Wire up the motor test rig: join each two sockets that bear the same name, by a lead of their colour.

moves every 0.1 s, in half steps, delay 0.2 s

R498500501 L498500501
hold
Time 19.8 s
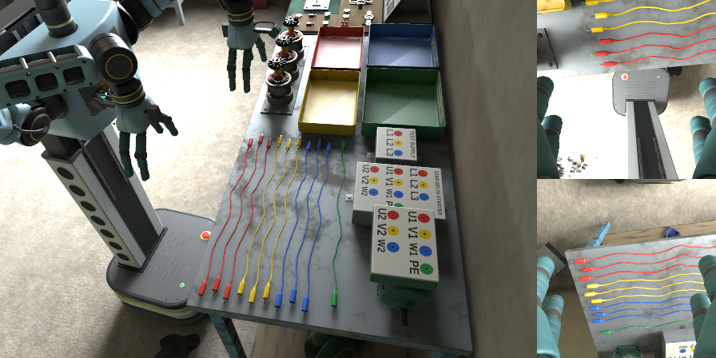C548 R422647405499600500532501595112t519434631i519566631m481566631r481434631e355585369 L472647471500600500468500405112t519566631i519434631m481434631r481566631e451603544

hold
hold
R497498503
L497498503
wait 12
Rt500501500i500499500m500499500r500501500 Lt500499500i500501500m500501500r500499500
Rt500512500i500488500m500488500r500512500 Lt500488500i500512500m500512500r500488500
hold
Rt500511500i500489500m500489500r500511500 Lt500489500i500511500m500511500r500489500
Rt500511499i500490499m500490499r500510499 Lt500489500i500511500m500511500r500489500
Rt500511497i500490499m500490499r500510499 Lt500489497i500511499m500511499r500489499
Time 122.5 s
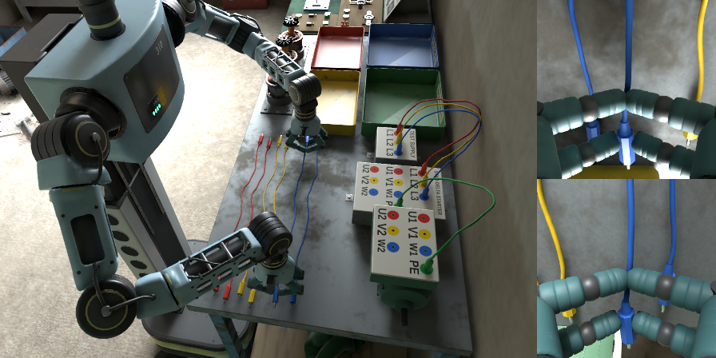C548 R482720359500600500598500481000t519495609i519507609m481511607r481488608e414657325 L506720471500600500402500521000t519506609i519493609m481488608r481511608e463655533

R504420505509512486500e486470472 L512438495486492493500m500514489r500486489
R511398506514518477500t500510491i500484486 L518422490478486490500t500490491
R519386507517524471500 L524414485472484490500
R527384506521526469500r500514489 L528416478470482489500
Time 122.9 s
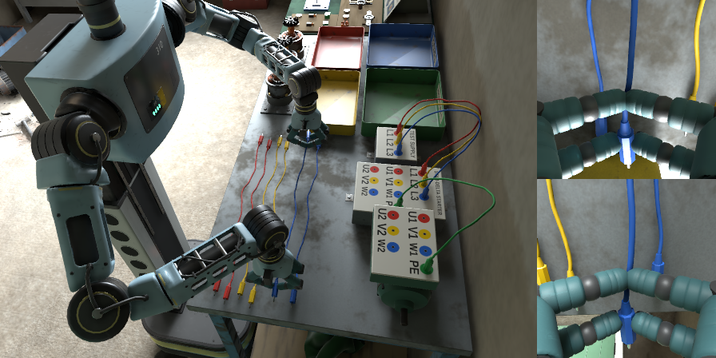C548 R483709360508600504597494475000t519495609i519507609m481511607r481489608e412653321 L508711470503600493401504516000t519505609i519493609m481489608r481511608e462653536

R535388504521526469500 L534418473470482489500
R541392501521524466500 L539422466470480489500i500515487
R547396502521524466500 L542428463471480491500e513492497
R552400502521524466500 L545432458471480491500
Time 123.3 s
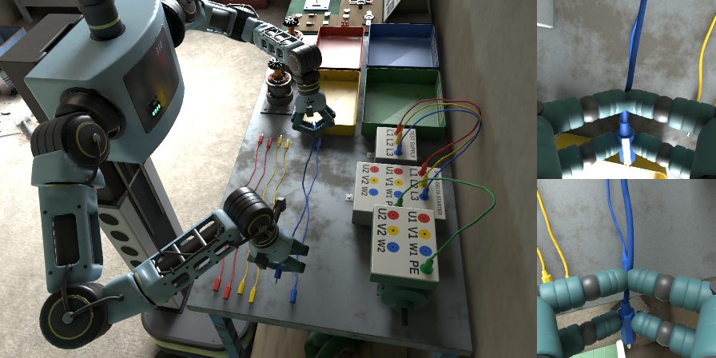C548 R488691361525596512590482461000t519495609i519507609m481511607r481489608e409648318 L513698466510597479401512505000t519505609i519494609m481489608r481511608e462650539

R557404501521524466500 L546436455471480491500
R559408501521524466500 L547440451472480492500
R564414500519524464500 L549442449474480491500
R565420499521522463500 L549448447474478491500
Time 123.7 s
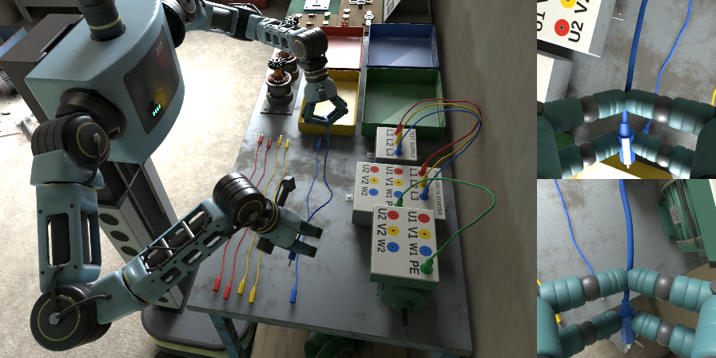C548 R500672362548586519577470444000t519495609i519507609m481511607r481489608e409645316 L523685457520591463402517489000t519505609i519494609m481489608r481511608e465650536

R568426499521522463500 L550452445472478490500
R570430498522522465500 L550458445472478490500
R570436498521522466500 L552462444471478488500
R570442498521522466500 L551466442471476488500
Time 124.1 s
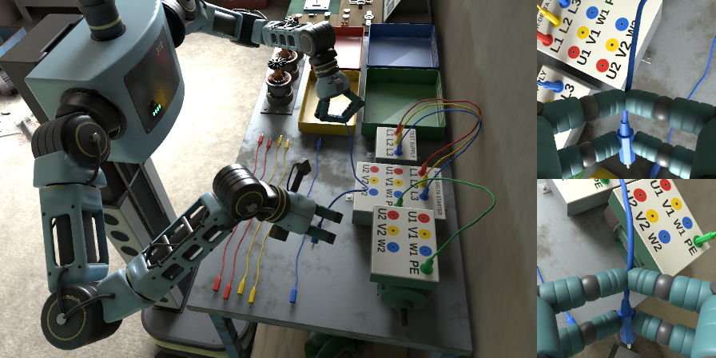C548 R510660362565573521564464432000t519495609i519507609m481511607r481489608e411647317 L531678449529584454405519476000t519505609i519494609m481489608r481511608e468652532

R571448496522524465500 L551472442470476487500
R572452498524524466500 L549476441471476485500
R574460496524524466500 L549484444470476484500
R571468496524524466500 L546488444470478481500
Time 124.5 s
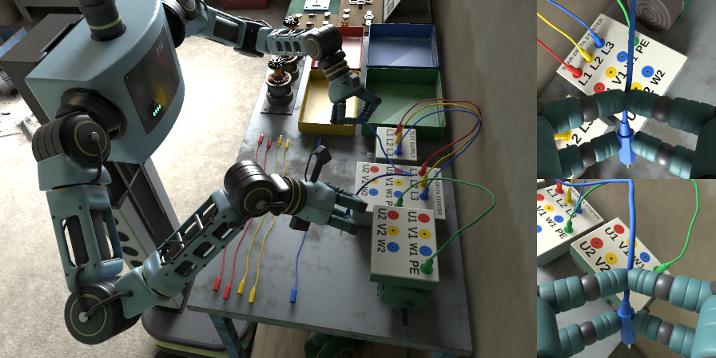C548 R525648361582554520544464418000t519495609i519507609m481511607r481489608e418653323 L542671437543571444412519457000t519505609i519494609m481489608r481511608e471657523

R571476496523526469500 L545496445470478481500
R568484496525526470500 L543502446469478479500
R565492496525528470500 L540510449467478478500
R563502496525528470500 L540516452468478475500
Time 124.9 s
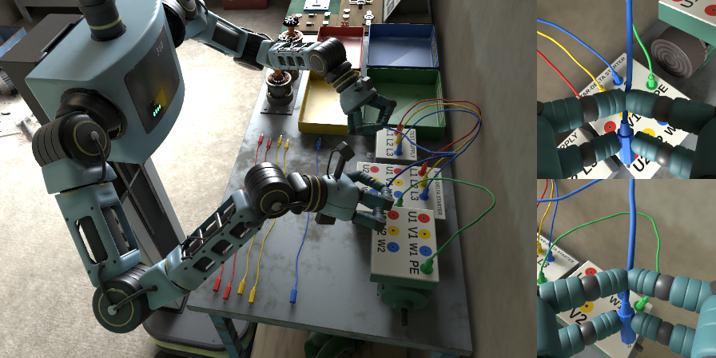C548 R537643360591538515527469409000t519495609i519507609m481511607r481489608e422658329 L550670428555558440419520445000t519505609i519494609m481489608r481511608e471661516

R560510495524528473500 L536524456466478474500
R556518497524530473500 L531530460466478474500
R550528496524530476500 L525538465466480474500
R544538496523530475500 L521544469466480474500
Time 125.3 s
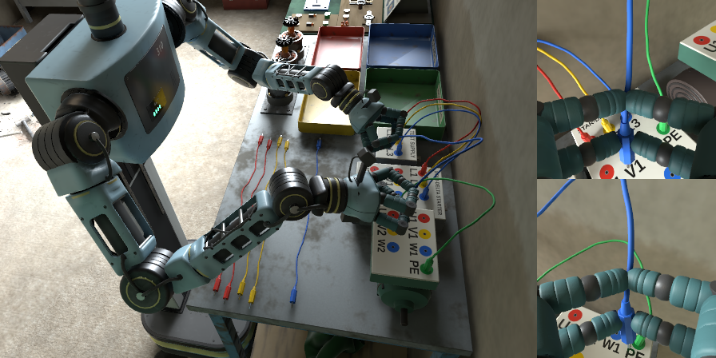C548 R550644358598519502506483402000t519495609i519507609m481511607r481489608e429668344 L559673419571535439431517429000t519505609i519494609m481489608r481511608e465670504

R539550495523530475500m500487490 L516552473466480474500
R533558495523530475500 L511560477468482475500
R527568498517524480500 L505566482473484481500
R521572497511518485500 L501568486481488487500
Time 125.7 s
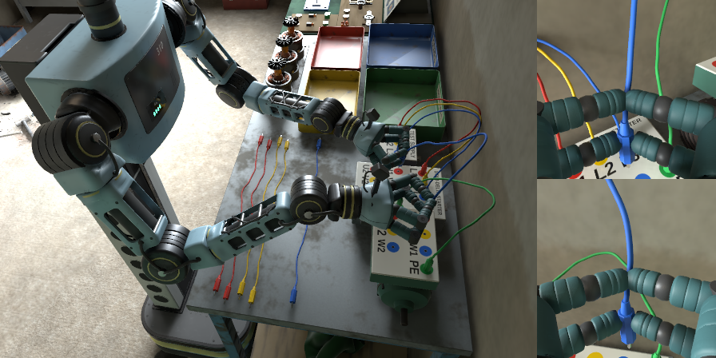C548 R557649357599507489489496401000t519495609i519507609m481511607r481489608e431673358 L563679415580514442441512420000t519505609i519494609m481489608r481511608e458675494

R514564498506510492500 L498558491489492494500
R507548499 L496542495
R500528500 L496524498
hold
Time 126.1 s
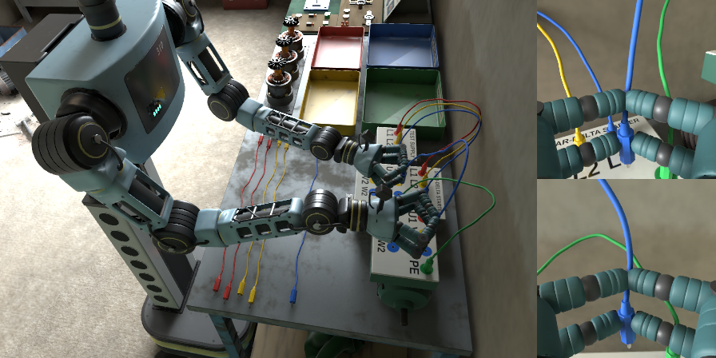C548 R561661356598500480480505402000t519495609i519507609m481511607r481489608e432675376 L564690412585501447447507416000t519505609i519494609m481489608r481511608e453676481

hold
hold
hold
R500512500501500502500 L498510504501500502500
R500522497500500503500 L498520504503500503500
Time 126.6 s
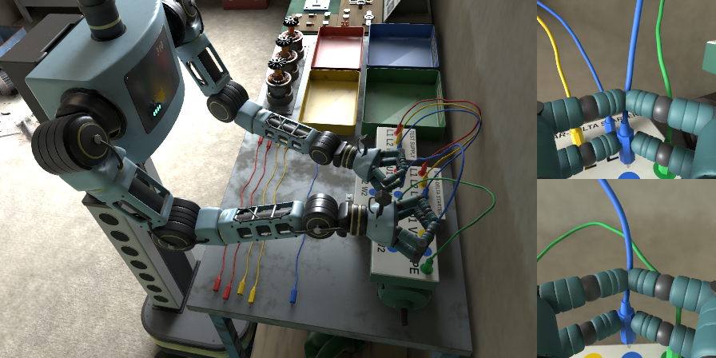C548 R561663356598500479479505402000t519495609i519507609m481511607r481489608e432675377 L564691412585501447447507415000t519505609i519494609m481489608r481511608e453676481

R500528497 L498526504
R499524498500500503500 L498522501
R498520501 L498518501
R497516503 L497516500
